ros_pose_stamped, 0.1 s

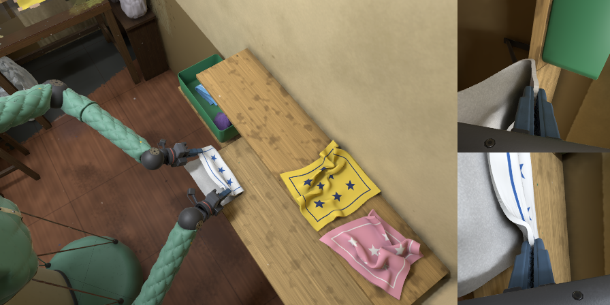R 806 -183 829, 86 20 -47, 45 11 88, 3. L 806 34 828, 87 -14 -47, 46 -7 88, 3. Base. Camera 595 -554 2079, 23 37 -90, 84 -55 -2
right_pose: {position: {x: 0.8063, y: -0.1828, z: 0.8291}, orientation: {x: 0.531, y: 0.672, z: 0.404, w: 0.322}}
right_gripper: {position: 0.0030}
left_pose: {position: {x: 0.8063, y: 0.0342, z: 0.8283}, orientation: {x: 0.652, y: 0.557, z: 0.334, w: 0.392}}
left_gripper: {position: 0.0030}
base: {forward: 0.0000, left: 0.0000, turn_left: 0.000}

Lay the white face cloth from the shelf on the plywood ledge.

right_pose: {position: {x: 0.7914, y: -0.1832, z: 0.8244}, orientation: {x: 0.527, y: 0.667, z: 0.413, w: 0.328}}
right_gripper: {position: 0.0012}
left_pose: {position: {x: 0.7915, y: 0.0339, z: 0.8236}, orientation: {x: 0.647, y: 0.552, z: 0.342, w: 0.400}}
left_gripper: {position: 0.0033}
